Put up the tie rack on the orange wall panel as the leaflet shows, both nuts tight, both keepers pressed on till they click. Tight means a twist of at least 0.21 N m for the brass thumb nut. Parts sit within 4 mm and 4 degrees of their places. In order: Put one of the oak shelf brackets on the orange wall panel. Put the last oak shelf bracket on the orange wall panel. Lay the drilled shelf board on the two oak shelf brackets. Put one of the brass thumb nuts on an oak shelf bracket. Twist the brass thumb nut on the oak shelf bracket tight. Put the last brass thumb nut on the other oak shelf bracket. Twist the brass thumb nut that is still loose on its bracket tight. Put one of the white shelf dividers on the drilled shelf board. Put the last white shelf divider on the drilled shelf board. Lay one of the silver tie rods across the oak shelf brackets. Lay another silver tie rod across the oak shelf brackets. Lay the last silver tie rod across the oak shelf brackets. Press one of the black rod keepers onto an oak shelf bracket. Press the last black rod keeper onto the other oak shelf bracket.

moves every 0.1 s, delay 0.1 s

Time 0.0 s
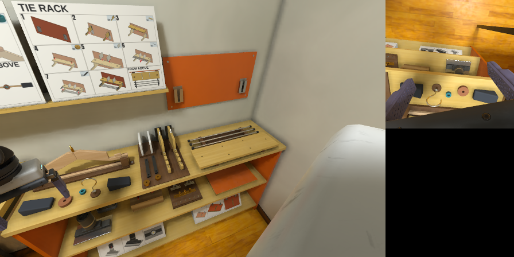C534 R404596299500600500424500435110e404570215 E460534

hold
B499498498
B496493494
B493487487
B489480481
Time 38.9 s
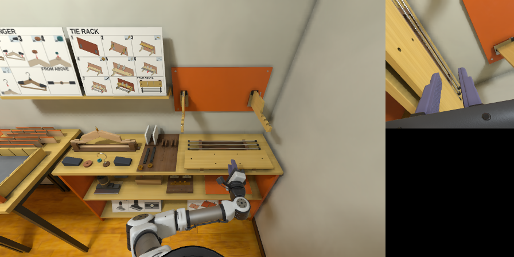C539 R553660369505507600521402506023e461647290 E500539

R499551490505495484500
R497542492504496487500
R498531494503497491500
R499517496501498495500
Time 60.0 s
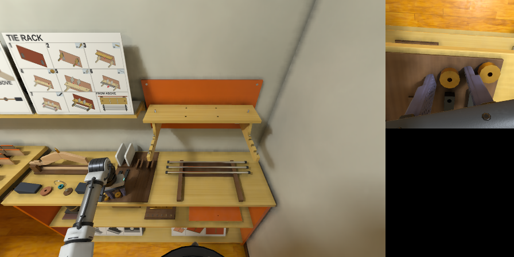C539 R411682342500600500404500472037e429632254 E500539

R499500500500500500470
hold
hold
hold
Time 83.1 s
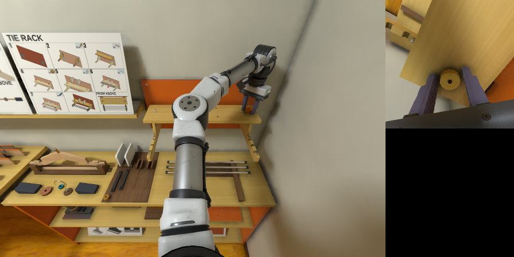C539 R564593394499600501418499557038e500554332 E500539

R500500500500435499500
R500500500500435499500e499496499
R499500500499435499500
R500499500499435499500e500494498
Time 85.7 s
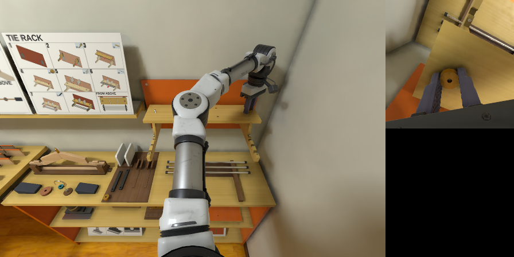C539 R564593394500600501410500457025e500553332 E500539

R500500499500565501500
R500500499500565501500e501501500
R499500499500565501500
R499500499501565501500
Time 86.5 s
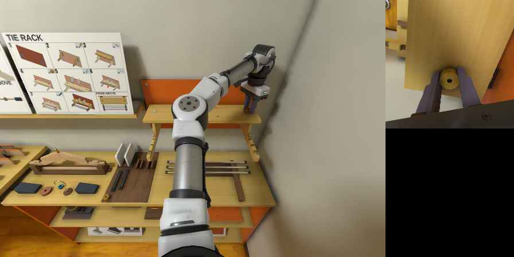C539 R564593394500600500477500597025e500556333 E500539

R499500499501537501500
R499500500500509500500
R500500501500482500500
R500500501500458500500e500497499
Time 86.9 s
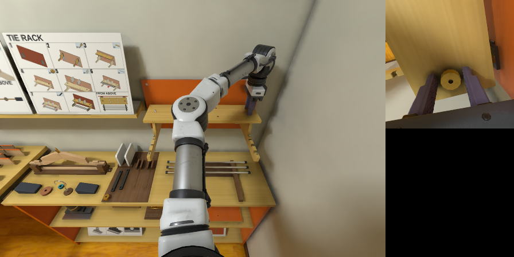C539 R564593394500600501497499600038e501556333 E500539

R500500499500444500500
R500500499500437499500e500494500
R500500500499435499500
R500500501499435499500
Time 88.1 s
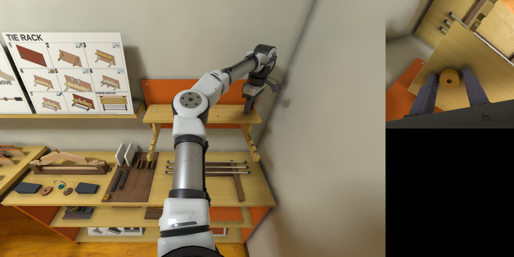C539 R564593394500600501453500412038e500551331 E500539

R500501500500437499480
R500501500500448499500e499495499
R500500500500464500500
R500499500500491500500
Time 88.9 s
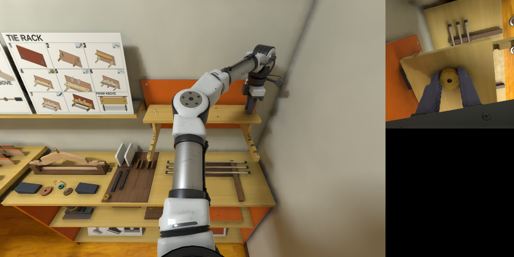C539 R564593394500600501466501406025e500551331 E500539

R500500499501564501500e499502501
R500500499500564501500
R500500499500565501500e500503501
R500500499500565501500
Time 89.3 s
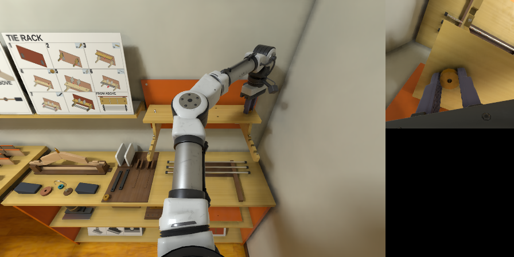C539 R564593394500600501410500457025e500553332 E500539

R500500499500565501500e501503501
R500500499500565501500
R499500499500565501500e501502500
R499500499501565501500
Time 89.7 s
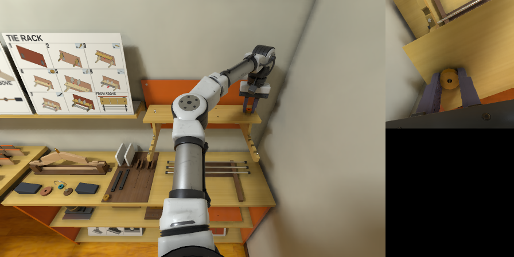C539 R564593394501600500410500544025e500554332 E500539

R499500499501565502500
R499500499501565502500e501502501
R499500499501562501514
R499500499501552501513
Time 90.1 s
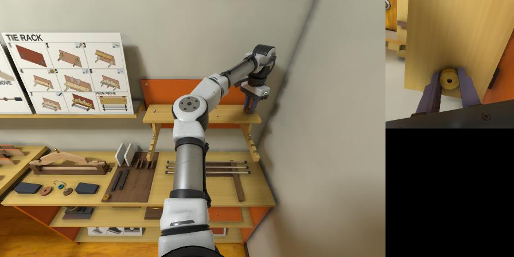C539 R564593394500600500487500599025e500556333 E500539

R499500499501537501500e499500500
R499500500500509501500
R499500500500482500500
R500500500500458500500
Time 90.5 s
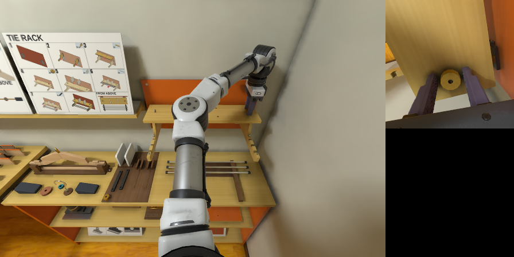C539 R564593394500600500497500600038e500556333 E500539

R500500500500444500500e500496499
R500500500500437499500
R500500500500435499500
R500500500499435499500e500496499
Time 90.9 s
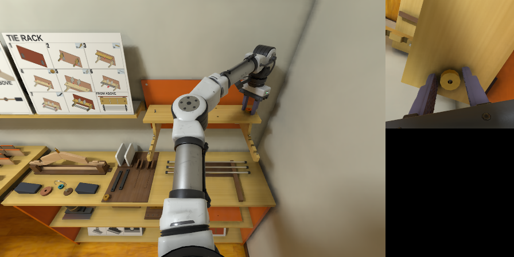C539 R564593394500600501425499566038e500555333 E500539

R500500501499435499500
R500499500500435499500
R500500500500435500500e500496498
R500500500499435500500
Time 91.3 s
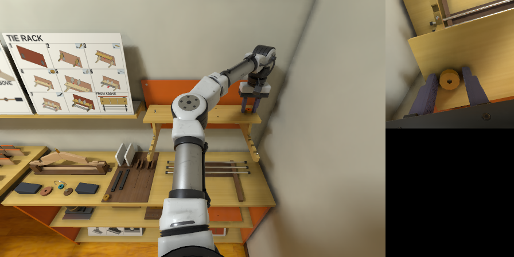C539 R564593394499600501402500482038e500553332 E500539

R500500500499435499500e500495498
R500500500500436499500
R500500500500436499500e499494498
R500500500500435499500
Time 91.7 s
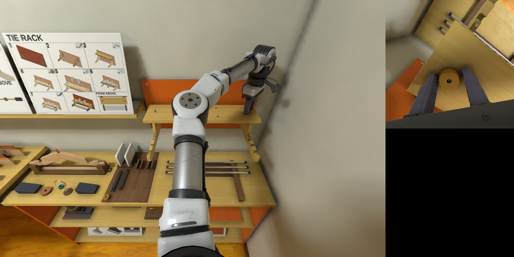C539 R564593394500600501453501412038e500551332 E500539

R500500500499437499480
R500500500499448499500e500496499
R500500500500461500500
R500499500500479500500
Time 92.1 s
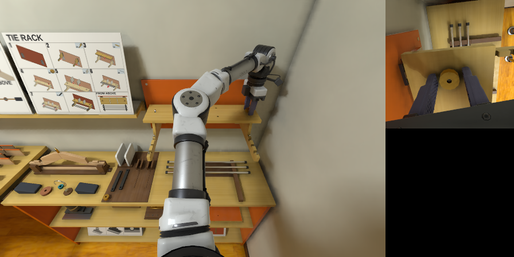C539 R564593394500600501524501403037e500550331 E500539

R500500500500492500500
R500500500
hold
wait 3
R500500500500513500500
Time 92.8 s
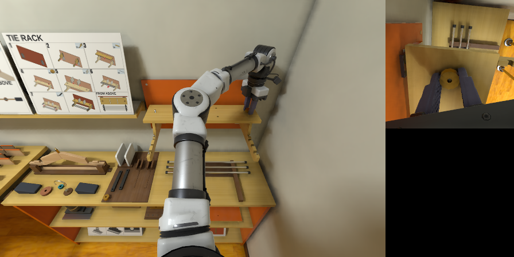C539 R564593394499600501531501405027e500550331 E500539

R500500500500527500500
R500500500500544500500e500502501
R500500500500556501500
R500500500501563501500
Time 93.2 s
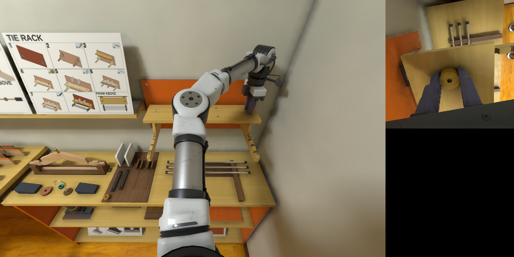C539 R564593394500600500488500401027e500551331 E500539

R500500499501565500500e499503502
R500500499500565500500
R500500499500565501500
R500500499500564501500e501503501
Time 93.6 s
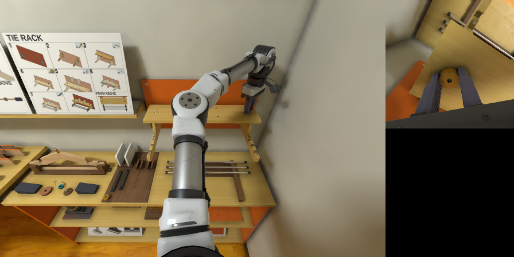C539 R564593394500600501415500447027e500553332 E500539

R499500500501564501490
R499500500501565501500
R499500500500565501500e500504500
R499500500500565501500
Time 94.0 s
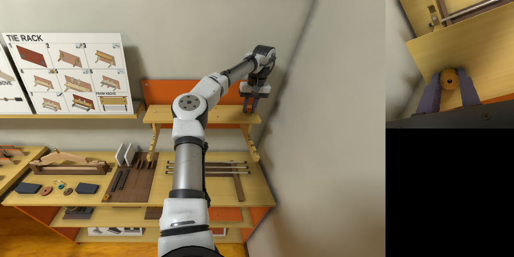C539 R564593394500600501406500533025e500555332 E500539

R499500500501565501500e501500501
R499500500501565501500
R499500500501562501515
R499500500501552501513e500501500
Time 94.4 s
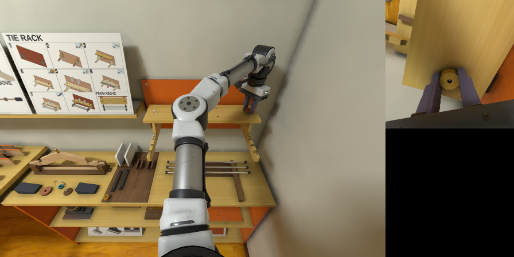C539 R564593394500600500467500595025e500556333 E500539

R499500500501537501500
R499500500501509501500
R499499500501482500500
R501500500500458500500e500497499
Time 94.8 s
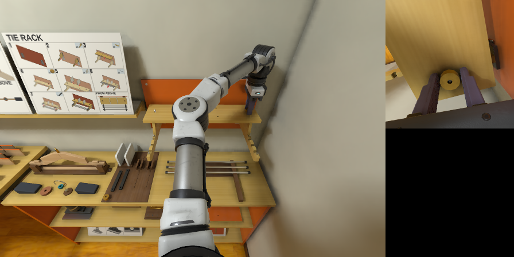C539 R564593394500600501502499600038e500556333 E500539

R501500500500444500500
R501500500500437500500
R500500500500435499500e499497499
R500500500499435499500
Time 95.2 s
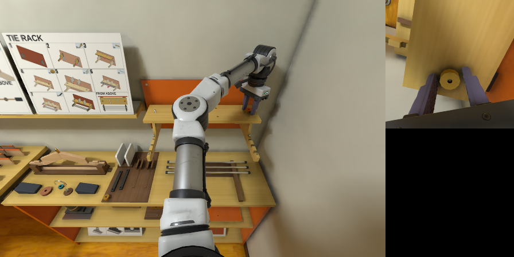C539 R564593394499600501432499574038e500555333 E500539

R500500500499435499500e499495498
R500500499499436499500
R499500500500435500500
R500500500500435500500e501496499
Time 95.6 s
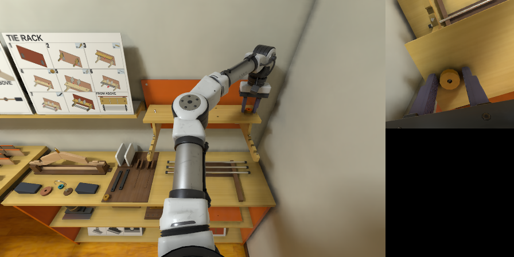C539 R564593394500600501400500493038e500554332 E500539

R500500500500435499500
R500499500500436499500e499494498
R500500500500435499500
R500500500499435499500e501494498
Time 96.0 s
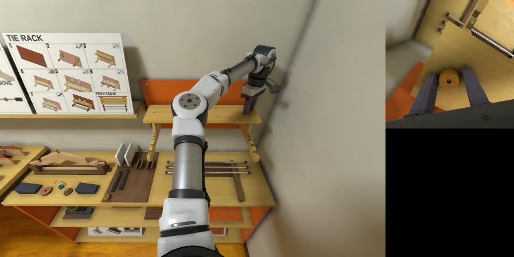C539 R564593394499600501443500418038e500552332 E500539

R500500500499437499480
R500499501500448500500
R501500500500464500500
R500501500500491500500
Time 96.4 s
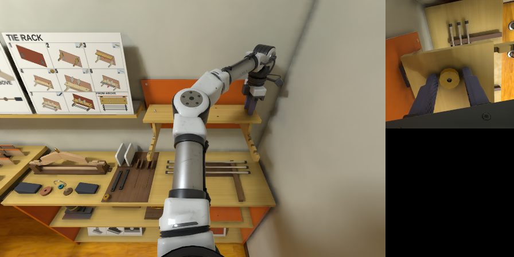C539 R564593394499600501519501402029e501550331 E500539

R500501500500518500500e498499499
R500501500500542500500
R500501500500557500500
R500500500500563500500e499504501
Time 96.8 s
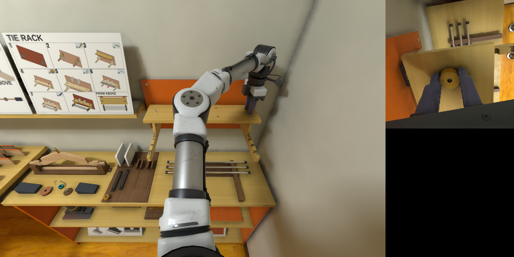C539 R564593394500600501489501401027e501552332 E500539

R500500500501565501500
R500500499501565501500
R500500499500565501500e499504500
R500500499500565501500
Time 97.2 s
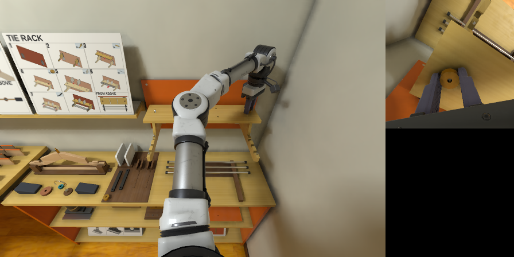C539 R564593394499600501410500457027e500553332 E500539

R499500499500565501500e500502501
R499500499500565501500
R499500500500564501500e501503501
R500500500500564501500
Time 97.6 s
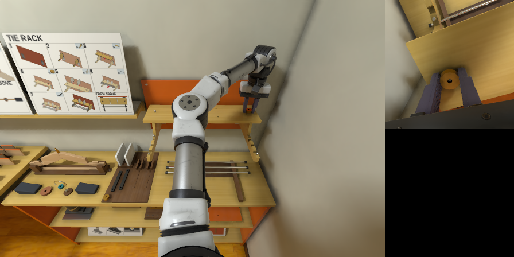C539 R564593394500600501410499544025e500555332 E500539

R500500500500565501500e501502500
R500500500500565500500
R500500500501562500514e499502501
R500500500500490500511
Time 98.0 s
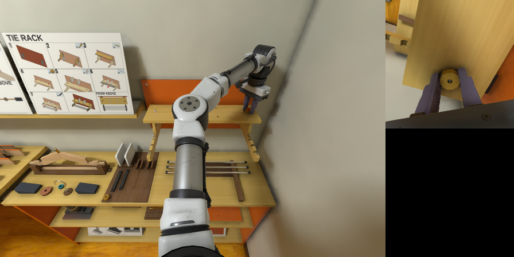C539 R564593394500600500466500594028e500556333 E500539

hold
hold
hold
hold
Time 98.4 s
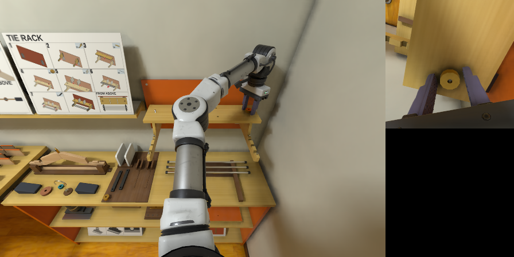C539 R564593394500600500448500585038e501556333 E500539

R500500500500501500479
hold
R500500500500506500500
R500500500500511500500
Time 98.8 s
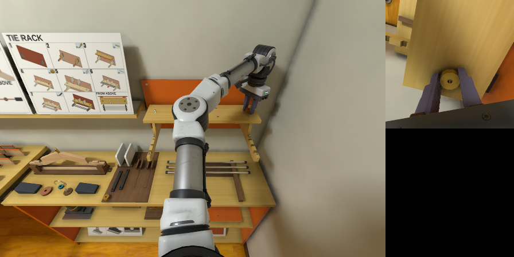C539 R564593394500600500449500586026e501556333 E500539

R500500500500513500500
R500500500500511500500e500497499
R500500500500510500500
R500500500500510500500
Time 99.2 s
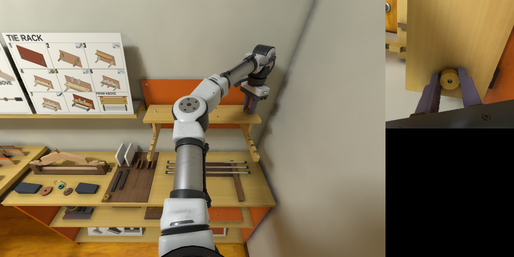C539 R564593394500600500462500593027e501555333 E500539

R500500500500511500500
R500500500500511500500
R500500500500510500500
R500500500500510500500
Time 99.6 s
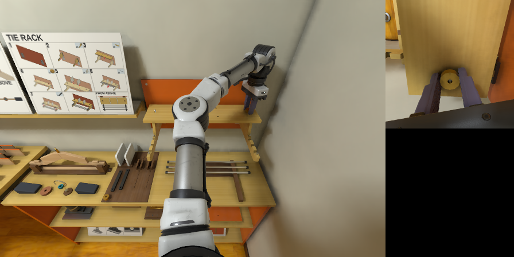C539 R564593394500600500476500597027e501556333 E500539

R500500500500510500500
R500500500500510500500
R500500499500510500500
R500500499500510500500
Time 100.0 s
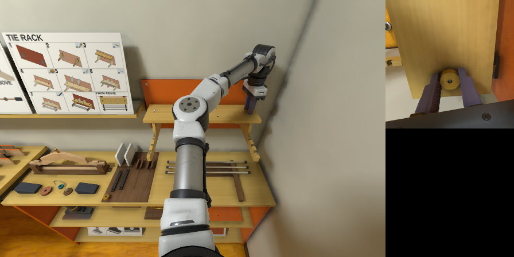C539 R564593394500600500489500599027e501556333 E500539

R500500499500511500500
R501500500500512500500
R501500500500509500500
hold
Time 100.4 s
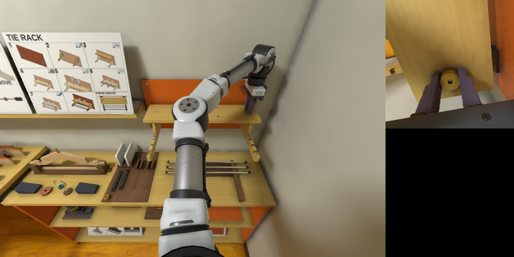C539 R564593394500600500505500600026e501557333 E500539

hold
R500500499500500500515
R500500499500500500512
hold
R500500499500498500500
R500500499500489500500e498496499
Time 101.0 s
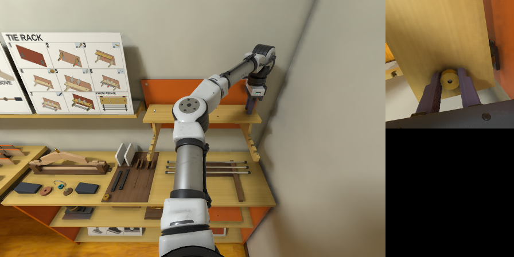C539 R564593394500600500506500600031e501557333 E500539

R500500500500477500500
R500500501500461500500
R500500500500450500500e500498499
R500500500500444500500
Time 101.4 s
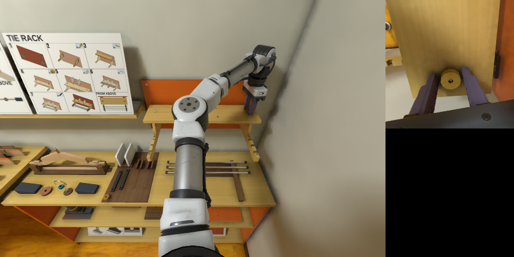C539 R564593394500600500468500595037e501556333 E500539

R500499500500444500477
R500500500500453499500e499497500
R500500500500465499500
R499500500500481500500
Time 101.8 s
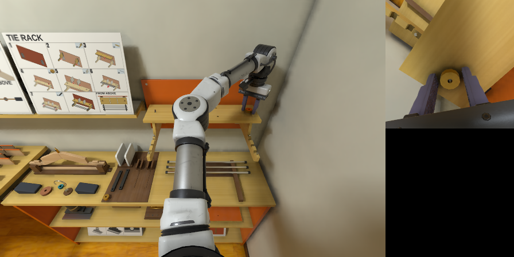C539 R564593393500600501414499552036e500554332 E500539

hold
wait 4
R500500501
hold
hold
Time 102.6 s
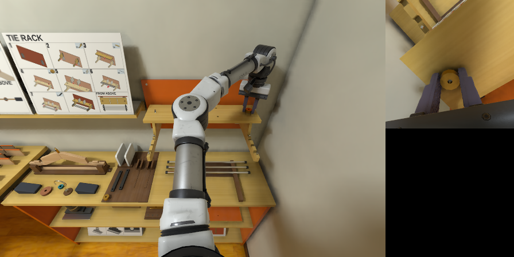C539 R564593394499600501409499542027e501555333 E500539

R499500501500504500500
R499500501500508500500
R499500501500514500500
R499500501500517500500
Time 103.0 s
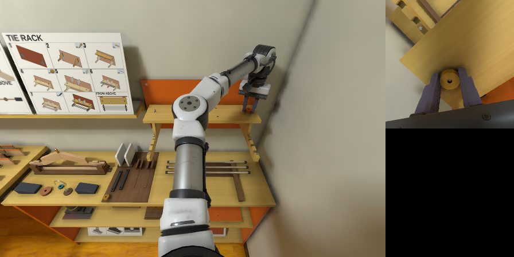C539 R564593394500600500415500553027e500555333 E500539

R499500501500515500500
R499500500500511500500
R499500500500508501500
R499500500500507501500
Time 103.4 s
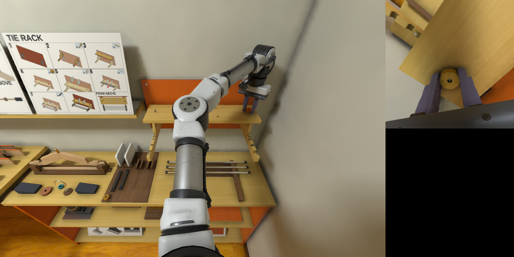C539 R564593394500600500423500564027e501556333 E500539

R499500500500507500500e499496499
R499500500500508500500
R499500501501512500500
R499500501501517500500
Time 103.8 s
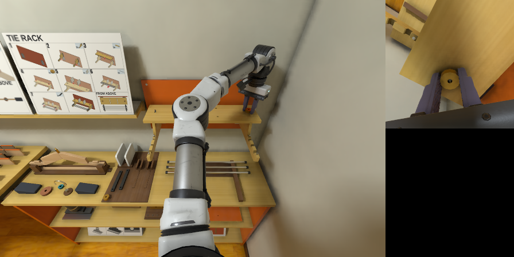C539 R564593394500600500432500573026e501555333 E500539

R499500501500519500500
R499500500500520501500
R500500500500497500500
hold
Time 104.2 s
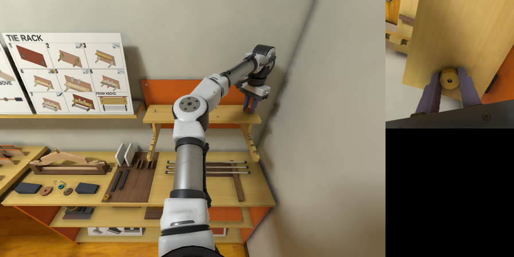C539 R564593394500600500440500580026e501556333 E500539

hold
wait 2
R500500500500502500500
R500500500500505500500
R500500500500509500500
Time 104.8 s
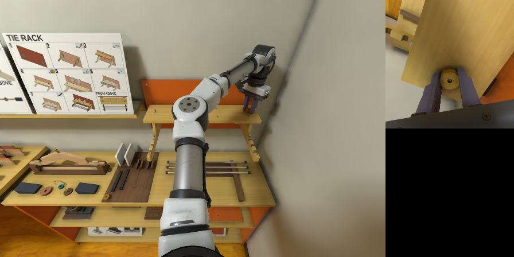C539 R564593394500600500440500580025e501556333 E500539

R500500500500512500500
R500500500500512500500
R500500500500509500500e499497499
hold
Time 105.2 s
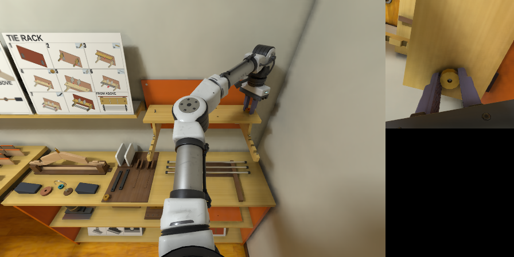C539 R564593394500600500451500587026e501556333 E500539

hold
hold
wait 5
R500500500501504500500
R500500500501507500500
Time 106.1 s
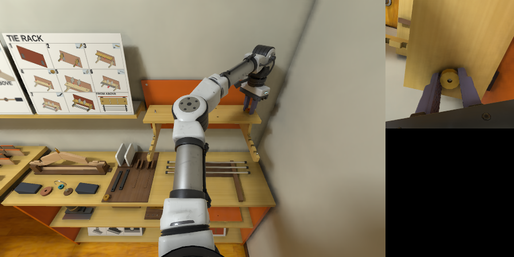C539 R564593394500600500453500588026e500556333 E500539

R500500500500509500500
R500500500500509500500
R501500500500506500500
hold
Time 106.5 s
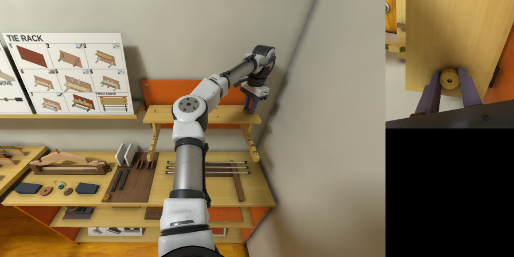C539 R564593394500600501462499593027e500556333 E500539

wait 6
R501500500500501500515
R501500500500501500510
hold
hold
hold
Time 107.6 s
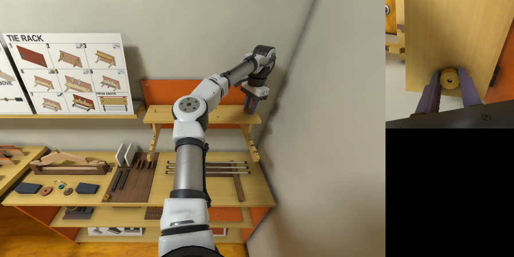C539 R565593394500600501463500593039e501556333 E500539

hold
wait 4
R499500500
hold
hold
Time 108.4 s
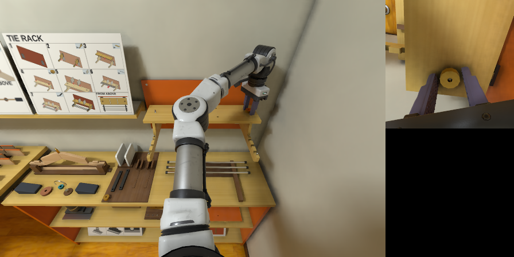C539 R564593394500600501464500593037e500556333 E500539

hold
R497487499500499500500
R492475496500497500500
R475475489500493500500
R458486483500489500500e452491493
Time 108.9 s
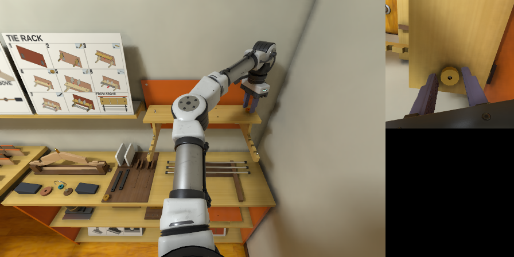C539 R562587393500600501461500592037e497553332 E500539

R446496480500487500500e439495490
R445500478499486500500e440496486
R445502477499486500500
R445502477499485500500
